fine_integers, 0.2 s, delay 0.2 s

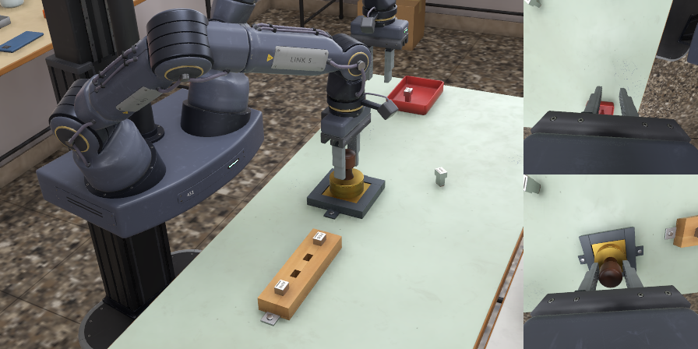R 463 69 71, 0 0 -100, 6 -100 0, 43. L 386 322 141, 0 0 -100, -99 -16 0, 32. Base. Camera 1064 -891 782, -55 64 -54, 79 61 -7
46261,6868,7104,31376,995,-67,4308,38639,32205,14124,23890,-20400,-6,3175,0,0,0

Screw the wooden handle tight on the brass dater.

46233,6881,7055,28730,12724,-63,4308,38642,32193,14124,23880,-20390,19,3175,1,-1,1
